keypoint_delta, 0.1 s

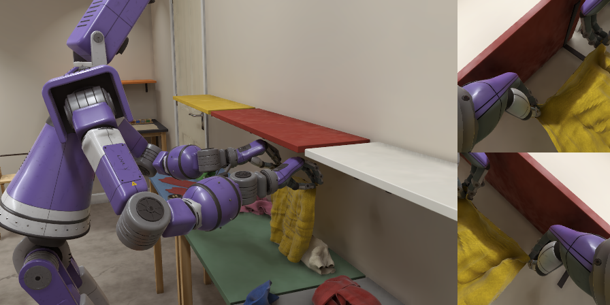R 221 349 1166, 79 54 27, 42 -81 40, 0, tips 15 41 122, 20 55 124, 4 55 124, -13 52 121. L 149 347 1380, 80 55 26, -58 81 6, 0, tips 15 -37 126, 22 -49 125, 4 -47 125, -12 -47 122. Base. Camera 605, 0 22 98, 100 2 0

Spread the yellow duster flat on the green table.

R500500500t501502499i501497499m500500500r500500500 L500500500497504500503496500t501486495i499507497m500503498r500500500 B500500500
